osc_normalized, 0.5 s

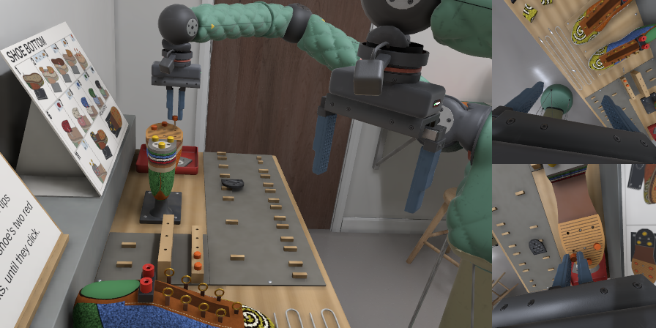R 556 -717 196, 0 0 -100, 75 -66 0, 13. L 769 -115 318, 0 0 -100, 0 -100 0, 110. Camera 1215 81 524, -70 -59 -40, -67 73 10

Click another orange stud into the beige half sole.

[0.000, 0.005, -0.048, 0.000, 0.000, 0.001, 1.00, 0.000, 0.003, 0.000, 0.000, 0.000, 0.001, -1.00]
